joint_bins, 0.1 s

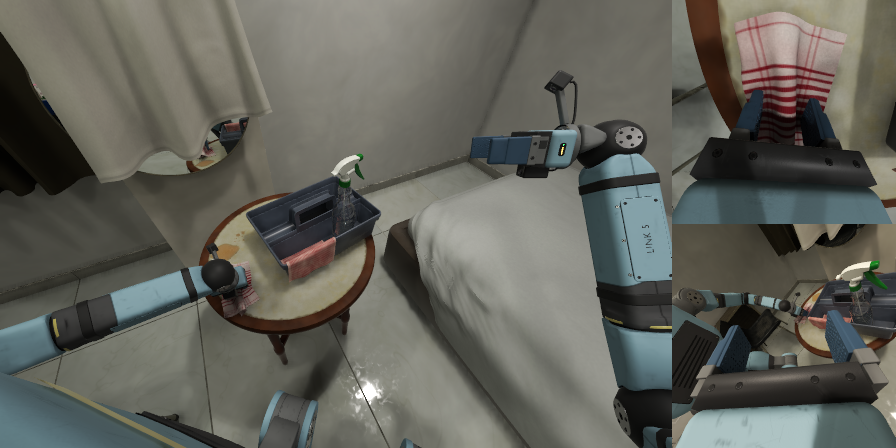R joints 43 15 -19 95 -76 81 -23, 606 -91 1075, -14 98 -13, 90 7 -42, 94. L joints -4 52 -30 110 -163 73 81, 432 449 620, 32 27 -91, 64 -77 -1, 48. Torso joints 227. Camera 144 26 1299, 66 23 -71, 32 -95 0

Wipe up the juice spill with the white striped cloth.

128 128 128 128 128 128 128 255 128 128 128 128 126 128 129 104 128
